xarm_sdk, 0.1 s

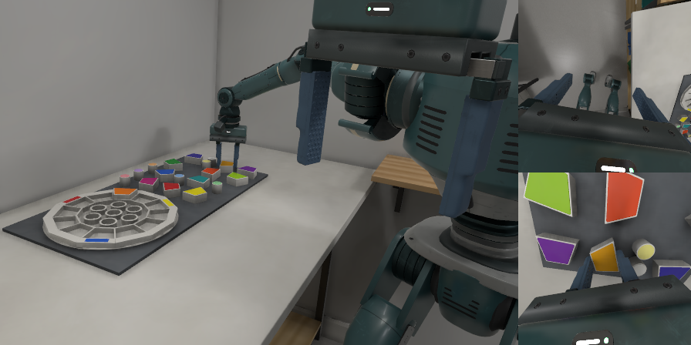R -49 -764 815, 0 0 -100, 71 -71 0, 41. L 478 51 1126, 0 0 -100, 0 -100 0, 110. Base. Camera 734 198 1215, -66 -68 -32, -73 67 7
right.set_servo_cartesian([-49.2, -764.2, 814.9, -180.0, -0.2, 44.9])
right.set_gripper_position(318)
left.set_servo_cartesian([477.7, 51.1, 1126.3, 180.0, 0.0, 0.0])
left.set_gripper_position(850)
base.move(0.0, 0.0, 0.0)

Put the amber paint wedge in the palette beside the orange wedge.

right.set_servo_cartesian([-49.2, -764.2, 820.1, -180.0, -0.2, 44.8])
right.set_gripper_position(243)
left.set_servo_cartesian([477.6, 51.2, 1126.3, 180.0, 0.0, 0.0])
base.move(0.0, 0.1, 0.0)
